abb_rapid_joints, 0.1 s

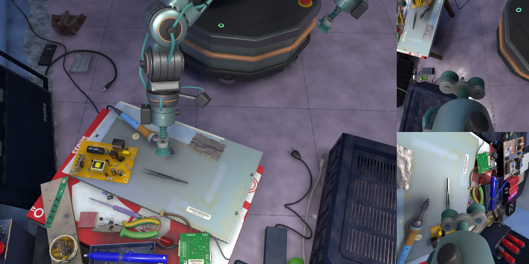R joints 123 -12 -56 105 -43 6 105, 587 -479 127, 50 -25 -83, 80 -24 55, 40. L joints 141 16 46 113 11 -31 64, 455 -13 215, -3 -52 -85, -68 64 -36, 40. Torso joints 11. Camera 996 -554 825, -51 20 -84, 37 93 0
T_ROB_R: MoveAbsJ [123.2,-11.9,-56.0,105.3,-42.6,6.3,105.2], vmax, fine, tool0;
T_ROB_R: g_MoveTo 40.0;
T_ROB_L: MoveAbsJ [141.3,16.4,46.5,113.4,10.8,-30.7,64.2], vmax, fine, tool0;
T_ROB_L: g_MoveTo 40.0;
Set_torso [11.0];

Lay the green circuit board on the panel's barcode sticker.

T_ROB_R: MoveAbsJ [118.4,-9.3,-56.0,91.7,-43.3,2.2,100.3], vmax, fine, tool0;
T_ROB_L: MoveAbsJ [141.3,16.4,46.5,113.3,10.8,-30.8,64.2], vmax, fine, tool0;
